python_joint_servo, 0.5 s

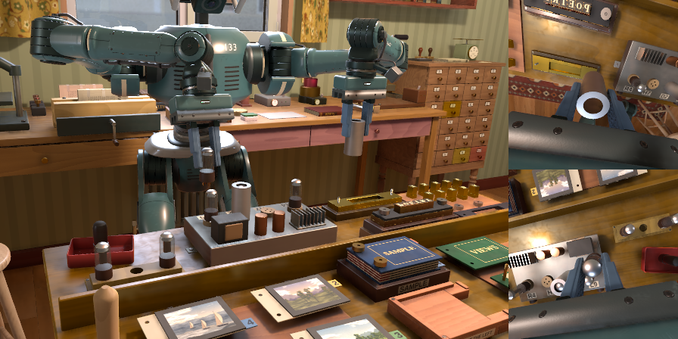R joints 103 27 -97 91 -95 77 -125, 551 -80 892, 34 6 -94, 18 -98 1, 25. L joints 100 56 -85 101 98 -101 57, 454 272 920, 0 0 -100, 17 -99 0, 39. Torso joints 253. Camera 1402 -241 1142, -92 27 -29, 27 96 4
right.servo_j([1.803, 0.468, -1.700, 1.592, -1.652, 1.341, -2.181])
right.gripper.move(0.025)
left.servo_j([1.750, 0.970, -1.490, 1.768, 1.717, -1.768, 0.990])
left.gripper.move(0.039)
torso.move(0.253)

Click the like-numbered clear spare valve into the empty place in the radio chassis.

right.servo_j([1.831, 0.212, -1.696, 1.616, -1.651, 1.374, -1.903])
right.gripper.move(0.017)
left.servo_j([1.750, 0.971, -1.490, 1.769, 1.717, -1.767, 0.990])
left.gripper.move(0.031)
